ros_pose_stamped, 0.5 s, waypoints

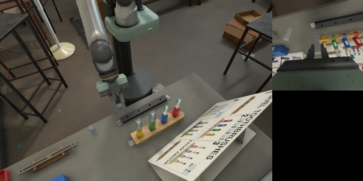R 653 -354 126, 50 -6 -86, 11 99 0, 21. Camera 1018 -452 688, -56 27 -78, 50 87 -6
pose: {position: {x: 0.6529, y: -0.3537, z: 0.1258}, orientation: {x: 0.053, y: 0.964, z: -0.014, w: 0.261}}
gripper: {position: 0.0207}

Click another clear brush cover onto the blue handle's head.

pose: {position: {x: 0.7377, y: -0.2112, z: 0.2124}, orientation: {x: 0.003, y: 0.966, z: -0.001, w: 0.258}}
gripper: {position: 0.0000}
